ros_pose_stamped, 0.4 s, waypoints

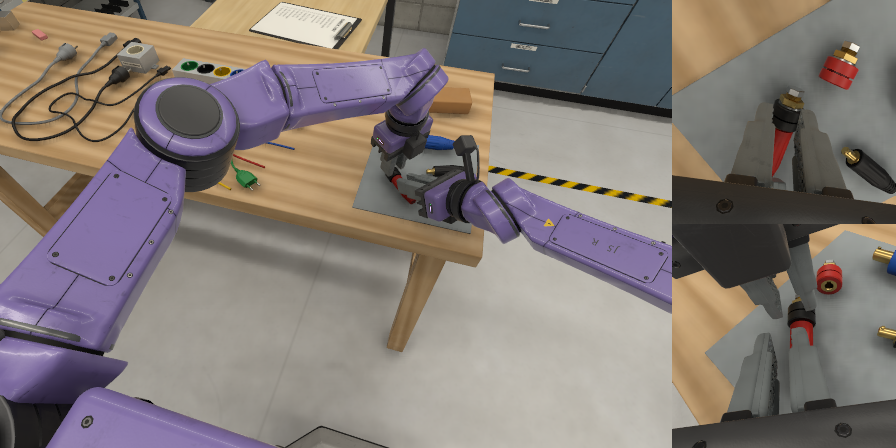R 610 18 49, 53 69 -50, 77 -63 -5, 14. L 654 56 49, 17 6 -98, 77 -63 9, 20. Camera 120 20 575, 56 16 -81, 28 -96 0
right_pose: {position: {x: 0.6104, y: 0.0184, z: 0.0490}, orientation: {x: -0.787, y: -0.361, z: -0.443, w: 0.232}}
right_gripper: {position: 0.0144}
left_pose: {position: {x: 0.6538, y: 0.0563, z: 0.0488}, orientation: {x: 0.899, y: 0.428, z: 0.090, w: 0.007}}
left_gripper: {position: 0.0195}

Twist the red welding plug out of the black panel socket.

right_pose: {position: {x: 0.6080, y: 0.0014, z: 0.0523}, orientation: {x: -0.816, y: -0.284, z: -0.426, w: 0.266}}
right_gripper: {position: 0.0143}
left_pose: {position: {x: 0.6409, y: 0.0642, z: 0.0473}, orientation: {x: 0.900, y: 0.372, z: 0.151, w: 0.171}}
left_gripper: {position: 0.0194}
